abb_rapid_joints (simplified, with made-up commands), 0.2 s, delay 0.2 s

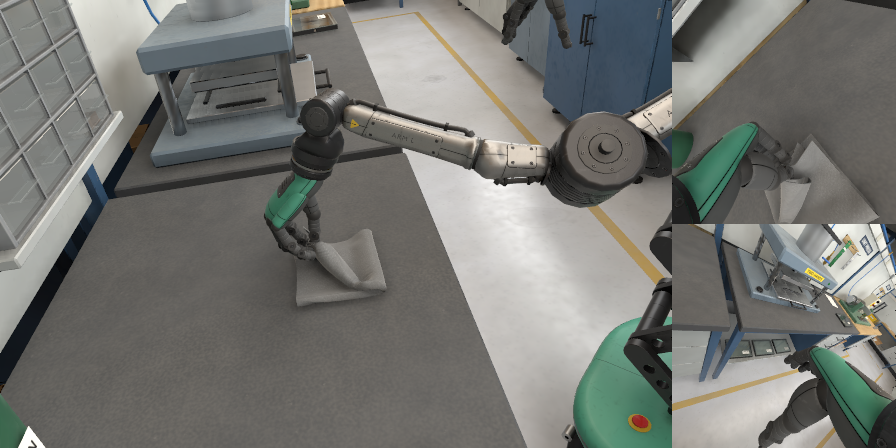R joints 104 19 -79 113 -116 101 -91, 428 48 379, 0 0 -100, 100 0 0, 96, tips 15 -12 123, 21 106 124, 4 106 125, -13 107 122, -28 104 102. L joints 51 57 -13 58 40 -84 23, 521 628 232, -17 -16 -97, -69 -69 23, 0, tips 14 -40 125, 21 -52 126, 3 -50 125, -12 -47 121, -28 -49 110. Torso joints 255. Camera 14 1053 706, 60 -57 -56, -75 -65 -14
T_ROB_R: MoveAbsJ [103.8,19.5,-79.2,113.2,-115.8,100.6,-91.4], v10, fine, tool0;
T_ROB_R: g_MoveTo 96.0;
T_ROB_R: Set_thumb [14.9,-12.0,123.1];
T_ROB_R: Set_index [21.1,105.6,124.2];
T_ROB_R: Set_middle [3.9,106.3,125.3];
T_ROB_R: Set_ring [-12.6,106.7,121.6];
T_ROB_R: Set_little [-28.2,104.3,102.2];
T_ROB_L: MoveAbsJ [51.4,56.8,-12.6,57.9,39.7,-84.0,23.2], v10, fine, tool0;
T_ROB_L: g_MoveTo 0.0;
T_ROB_L: Set_thumb [14.2,-40.3,125.0];
T_ROB_L: Set_index [21.2,-52.4,126.2];
T_ROB_L: Set_middle [3.1,-50.4,125.2];
T_ROB_L: Set_ring [-12.3,-46.8,121.4];
T_ROB_L: Set_little [-28.0,-49.4,109.6];
Set_torso [255.5];

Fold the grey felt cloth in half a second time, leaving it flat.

T_ROB_L: MoveAbsJ [48.5,55.9,-12.3,56.7,38.5,-77.7,23.7], v80, fine, tool0;
T_ROB_L: Set_thumb [17.1,-60.4,116.9];
T_ROB_L: Set_index [19.8,-39.4,121.2];
T_ROB_L: Set_middle [4.0,-44.9,122.3];
T_ROB_L: Set_ring [-12.3,-47.6,121.6];
T_ROB_L: Set_little [-28.0,-49.3,109.7];
